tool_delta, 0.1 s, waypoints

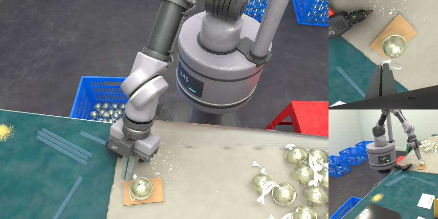R -96 644 256, -21 91 -35, 86 1 -50, 2. Camera 744, 0 81 58, 100 0 0

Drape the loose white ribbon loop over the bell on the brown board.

R501500502500500499503
